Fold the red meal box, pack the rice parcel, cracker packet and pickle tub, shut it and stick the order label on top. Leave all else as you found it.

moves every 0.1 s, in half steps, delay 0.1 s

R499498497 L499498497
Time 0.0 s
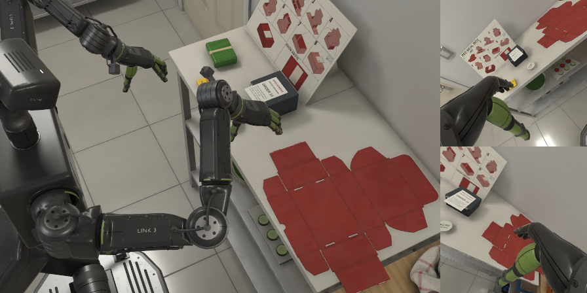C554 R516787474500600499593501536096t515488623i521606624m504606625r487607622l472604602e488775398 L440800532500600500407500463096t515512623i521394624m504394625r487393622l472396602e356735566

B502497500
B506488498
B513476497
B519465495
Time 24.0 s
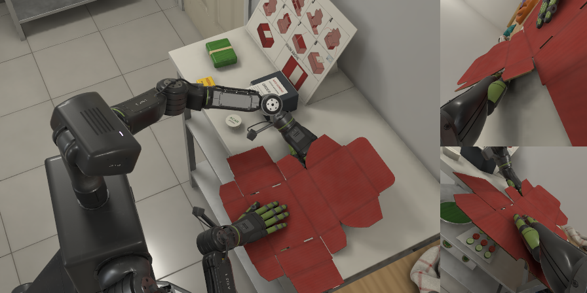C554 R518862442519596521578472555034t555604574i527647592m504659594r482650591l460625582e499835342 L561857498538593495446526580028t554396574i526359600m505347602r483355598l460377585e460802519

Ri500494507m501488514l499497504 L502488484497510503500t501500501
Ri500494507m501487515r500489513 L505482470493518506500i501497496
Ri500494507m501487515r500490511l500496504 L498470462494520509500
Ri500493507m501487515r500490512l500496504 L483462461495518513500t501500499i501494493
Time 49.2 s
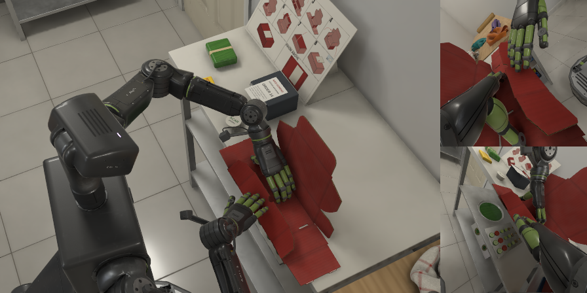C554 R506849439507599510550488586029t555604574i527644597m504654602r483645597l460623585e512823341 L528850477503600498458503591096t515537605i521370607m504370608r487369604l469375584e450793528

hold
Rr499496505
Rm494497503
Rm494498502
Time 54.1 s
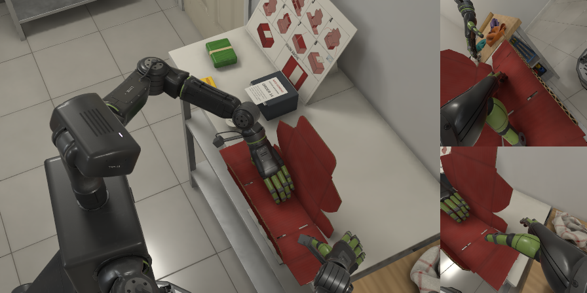C554 R561833407474591532576499564096t573521614i522634605m504636609r486637603l465624584e515793312 L528850478515599504459503591096t515537605i521370607m504370608r487369604l469375584e446792530

Rt468473488i500499500m500497500l502500500
Rt493490493m500498500 Li499501500
Rt497497496m500499500
Rt496499498
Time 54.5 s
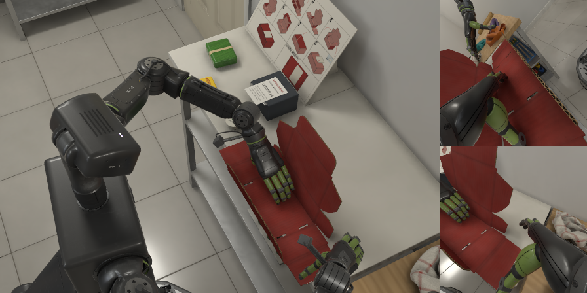C554 R561833407474591532576499564096t517464609i521630607m504631608r487631605l469624585e515793312 L528850478515599504459502591096t515537605i521370607m504370608r487369604l469375584e446792530

R504506506t497500499 Lm505513507
R514524525499498504500
R520540542497496507500
R508540550498494506500 Li500500501
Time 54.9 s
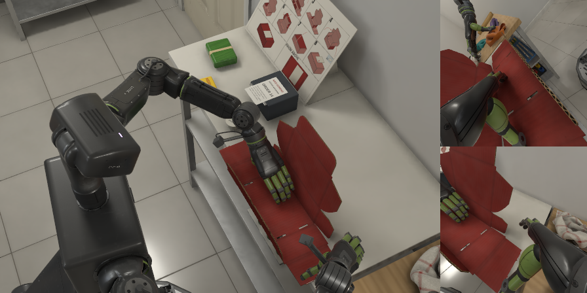C554 R562835409473591531576500565096t515464606i521630607m504630608r487631605l470624585e516794314 L528850478515599504459502591096t515537605i521370607m504370608r487369604l469375584e446792530

R493532551499494504500
R485520550499494502500
R479512543
R471506519498498499500
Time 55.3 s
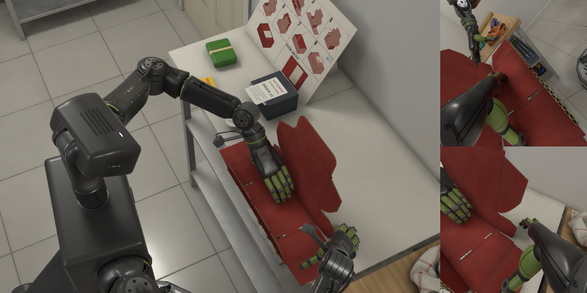C554 R562842418468590529573504568096t515464606i521630607m504630608r487631605l470624585e520798324 L528850478515599504459502591096t515537605i521370607m504370608r487369604l469375584e446792530

R464502494
R464498483501500498500e487492467
R464498483503502499500 Lt500489508i501501500
R460496486503502499500
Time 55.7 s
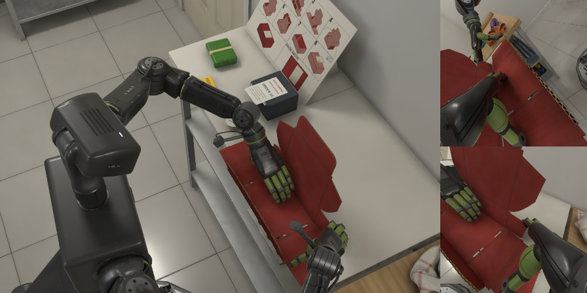C554 R554843420469591528572504569096t515464606i521630607m504630608r487631605l470624585e519798322 L528850478515599504459502591096t515537605i521370607m504370608r487369604l469375584e446792530

R459496488503502497500
R461492489507506494500
R465490495507510492500 Li500501501
R475492503505512493500
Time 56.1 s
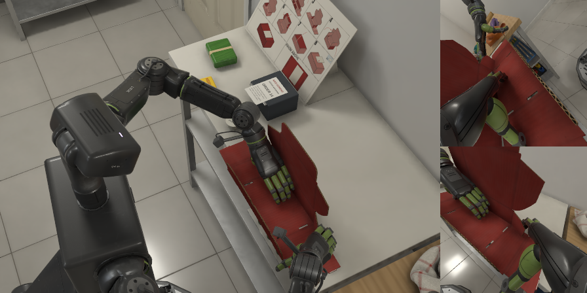C554 R545842418472591532575499567096t515464606i521631606m504630608r487631605l470624585e515798314 L528850478515599504459502591096t515537605i521370607m504370608r487369604l469375584e446792530

R486496509503516497500i501498502
R493498512503518499500
R492498514501518496500 Lm504513507
R492498514501518496500
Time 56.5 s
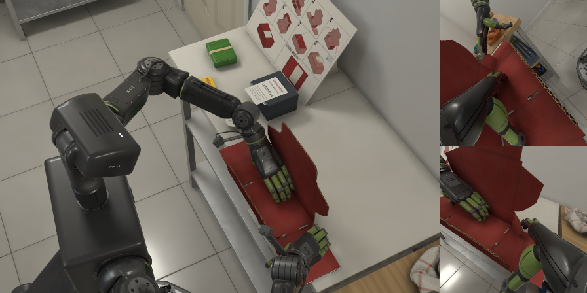C554 R542841419480590538582495557096t515464606i520630607m504630608r487631605l470624585e513800313 L528850478515599504458502591096t514537605i521370607m504370608r487369604l469375584e446792530

R493498512503516497500i502499501
Ri502499500
R499500504501502498500 Lt501489509
hold
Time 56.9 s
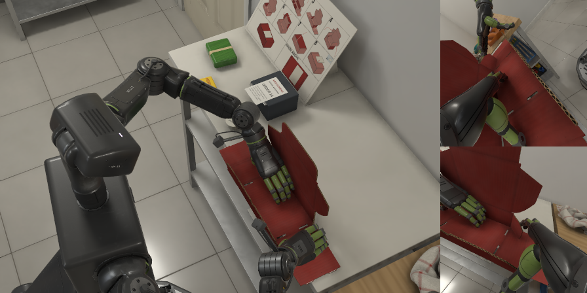C554 R540840421486590541588492548096t515464606i521629608m504630608r487631605l470624585e512803314 L528850478515599504459502591096t514537605i521370607m504370608r487369604l469375584e446792530

hold
Lm504512507
R502500501t500507507i501500500m500489509r500489509l502490510
R503500499500502500500t500512510i500501500m500488510r500488510l502489511
R503502499501502498500m500488510r500488510l502488511
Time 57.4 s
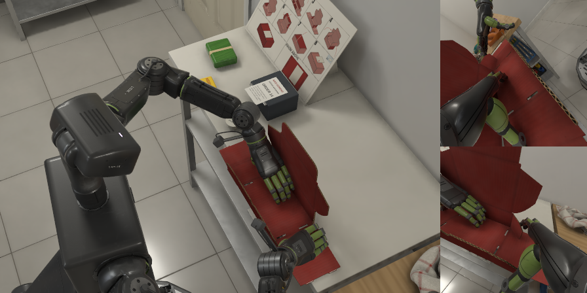C554 R540840421486590541588492547096t515464606i521629607m504630608r487631605l470624585e512803314 L528850478515599504459502591096t515537605i521370607m504370608r487369604l469375584e446792530

R503502499501502498500t500509505m500487508r500488508l500489508
R503502499501502498500t500505503m500500499r500487507l500485509 Li500502501
R504504500t500504502r500486505 Lt501489508
R504504500499502497500t500503502r500488503l500495502
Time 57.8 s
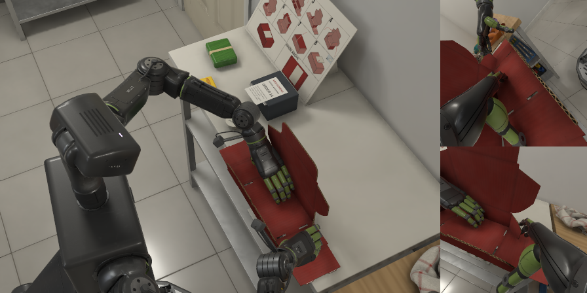C554 R541840421488590542588490546096t515477617i521630607m504616621r487614618l472605602e512804314 L528850478515599504459502591096t515537605i521370607m504370608r487369604l469375584e446792530

R504502500499504497500t500504503r500490501l500499501 Li500501501
R504500500t500507504
R506502500501502498500t500508504r500495500
R508502501t500513503r500496500
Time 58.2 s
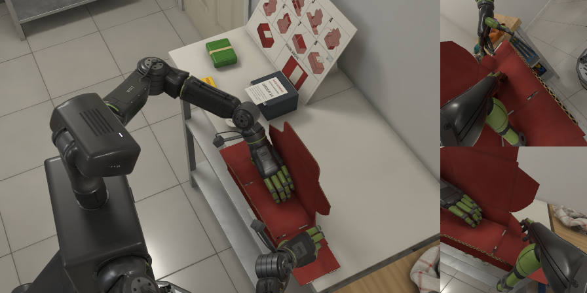C554 R542841420490590542589489544096t515482620i521630607m504620616r487599622l473595607e511805314 L528850478515599504459502591096t515537605i521370607m504370608r487369604l469375584e446792530

R506502500500504500500t500512502
R508502501498504499500t500509501
R507502503t500502500
R509502504498502499500t500492498i500497502r500513497l499508496
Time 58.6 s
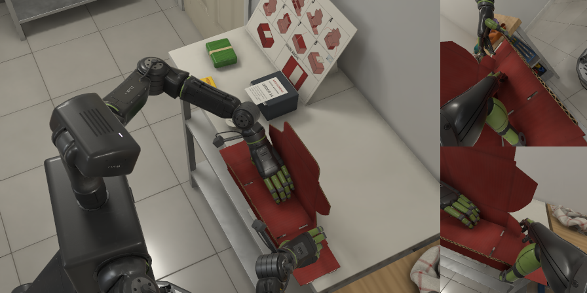C554 R543842420492590542590488542096t515496624i521630607m504621616r487594622l472595607e511805314 L528850478515599504459502591096t515537605i521370607m504370608r487369604l469375584e446792530

R509504504497502501500t500507501i500491505m500495501r500525492l499521486
R509502504497502501500t501525502i500485508m500491503
R509502504498502499500t501534501i500485507m500490503l500512491
R509502506498502499500t501527500i500486506m500491503r500503499l500502498
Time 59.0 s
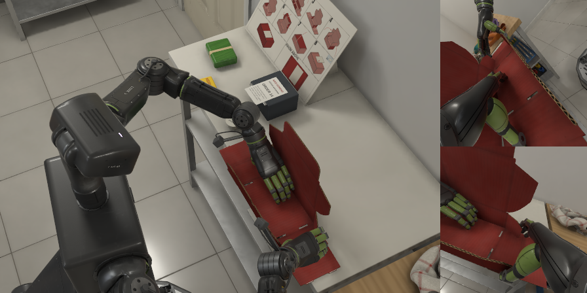C554 R545842421492591541591489541096t515502625i521622612m504616618r487616615l472613596e512805316 L528850478515599504459502591096t515537605i521370607m504370608r487369604l469375584e446792530

R509502506496502500500t500523499i500481509m500486506r500492506l500492507
R509500506t500514499i500482508m500488506r500490507l500490508
R509502506498502499500t500510498i500485506m500490504r500490506l500491507 Lm504512506
R506502511496502500500t502514493i500484506m500483501r500488503l501491506 Lt501488509
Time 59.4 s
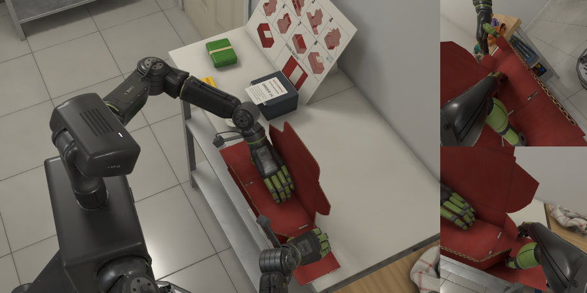C554 R546842422493592539591490540056t515531625i521603621m504601624r487613619l471609599e513806318 L528850478515599504459502591096t515537605i521370607m504370608r487369604l469375584e446792530

R503500525493498502500t502518491i500479504m500475499r500479501l501484508
R498500538493496502500t501509495i500483502m500482499r500476500l501480507
R490500541495498502500t500494501i500493499m500493499r500482500l500484504e520500542
R485500539494498504500t499488505i501500499m500498500r500488500l500488501 Li501501501m504511506
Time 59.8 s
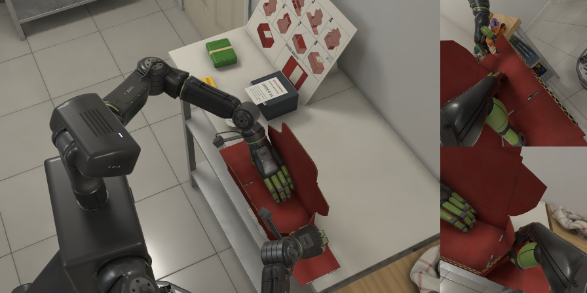C554 R547842426493593535591492541017t516547617i520581627m504577625r487590622l472592608e516806323 L528850478515599504459502591096t515537605i521370607m504370608r487369604l469375584e446792530

R484500541492498503500t499462508i501510500m500515501r500510500l500510498
R482502540490498503500t500465505i501510500
R482500540491498501500t500472502i500509500m500513500
R483500538491498501500t501486500i500506500m500505500
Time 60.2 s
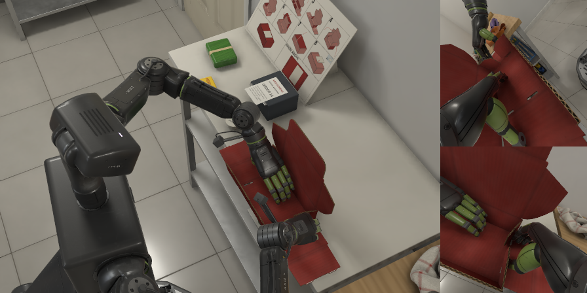C554 R543843434490595530591496542054t514518625i521586626m504588625r487591622l472593608e520806333 L528850478515599504459502591096t515537605i521370607m504370608r487369604l469375584e446792530

R481500538491498501500t501492500
R484500530493498502500t502495499
R492500516t502496499i501502499m500501500
Li500501500
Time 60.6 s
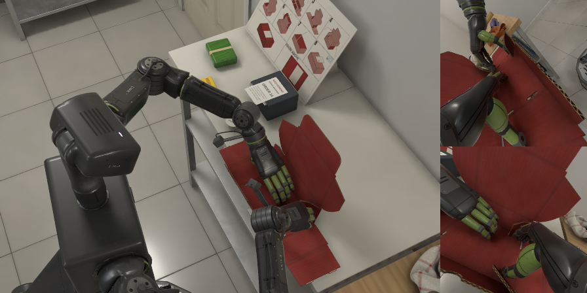C554 R540843441489596524590499543072t514505625i520591626m504593625r487594622l473594607e522807342 L528850478515599504459502591096t515537605i521370607m504370608r487369604l469375584e446792530

Rt501497500
hold
hold
hold
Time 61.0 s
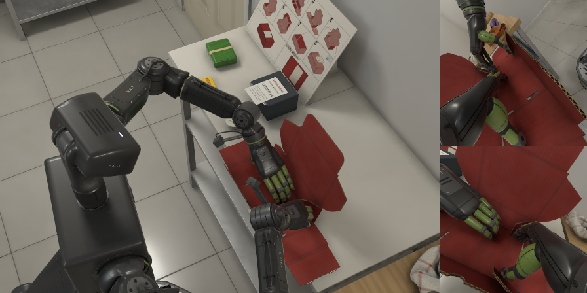C554 R539843441489596524590500543075t515503625i521592625m504593625r487594622l473594607e522807343 L528850478515599504459502591096t515537605i521370607m504370608r487369604l469375584e446792530

Lm503511506
Li500501501
hold
Rt500498500
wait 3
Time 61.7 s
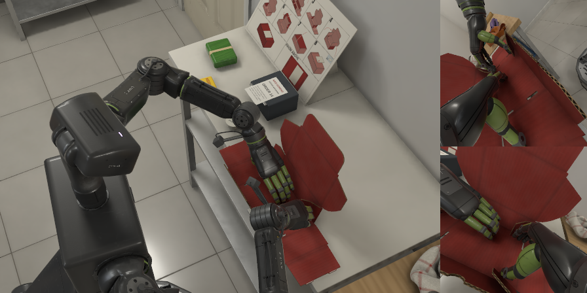C554 R539843441489596524590500543075t515503625i521592625m504593625r487594622l473594607e522807343 L528850478515599504459502591096t515537605i521370607m504370608r487369604l469375584e447792530

Lt502488509m504511506
hold
Li501501501
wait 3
R507500488
R522498461504500501500
R534494440509500506500e489484429
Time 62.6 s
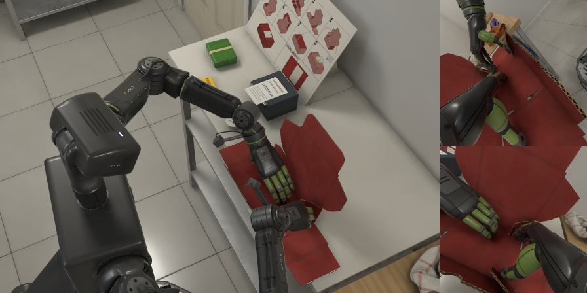C554 R540843439489596524590499543075t515502625i521592625m504593625r487594622l473594607e522807342 L528850478515599504459502591096t515537605i521370607m504370608r487369604l469375584e447792530

R537488433510498506500
R537478435511496504500t500498500i500501500
R534468440510492506500 Li500501501
R527468459507492505500
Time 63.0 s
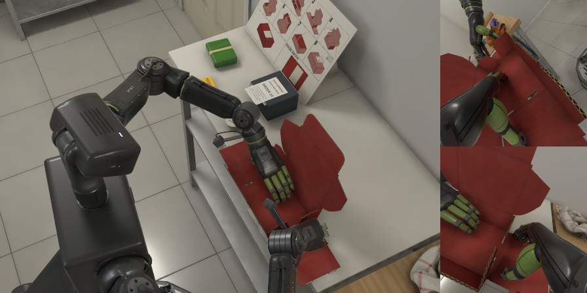C554 R548839425485594531589499545078t515500625i521593625m504593625r487594622l473594607e519803326 L528850478515599504459502591096t515537605i521370607m504370608r487369604l469375584e446792530

R514482482504496501500
hold
hold
R502500501 L502500501500500500500
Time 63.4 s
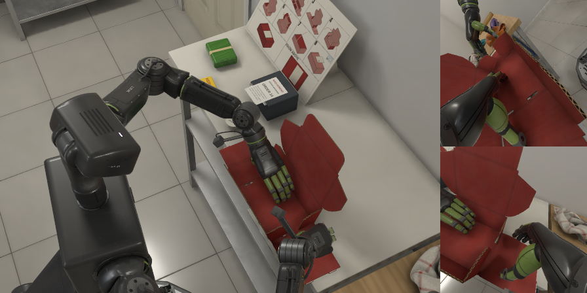C554 R550835421483593533588499548078t514500625i521593625m504593625r487594622l473594607e517800320 L528850478515599504459502591096t515537605i521370607m504370608r487369604l469375584e446792530

hold
Lt501489508
L496508500t500492506i500499499m501503502
Lm500502502
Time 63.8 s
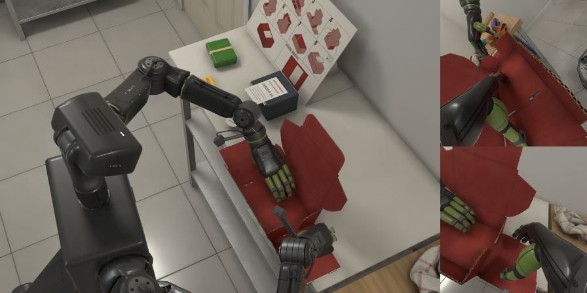C554 R551836422482593533588500548078t515500625i521593625m504593625r487594622l473594607e517800320 L529849478515599504458503591096t516534608i521371608m508376611r487369604l469375584e446792530

L494514500t499493505m500501501
R496498499 L489532500502504505500t499494504m499500500
R494500498 L483546500503504508500t499495504m499500500
L483548500t500495504m499499501
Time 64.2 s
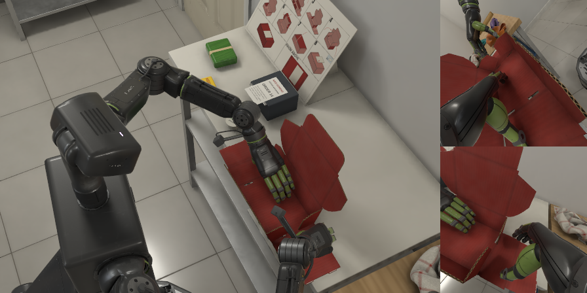C554 R550835421483593533588499548078t515500625i521593625m504593625r487594622l473594607e517800320 L528850478515599505459502591096t514534608i521370607m505374609r487369604l469375584e446792530

Lt502496504m501498501
L490544504502504507500
Lt505496504m504497502
Lt506495504
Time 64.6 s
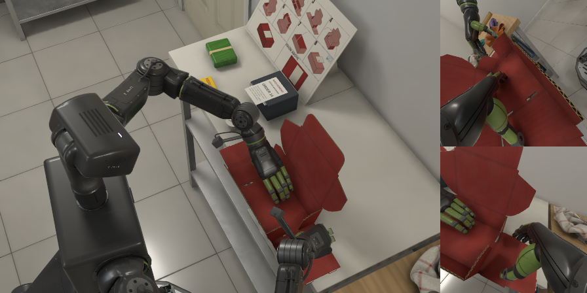C554 R549836421483593533588499548078t515500625i521593625m504593625r487594622l473594607e517800320 L527850477515599505459501591096t512535606i521370607m502372607r487369604l469375584e446792530

Lm504498503
Lt506496505i500501501m505500503
R503498503 Lt507496504
R502498505 Li501501501
R502500505 Lt507496504m505503503
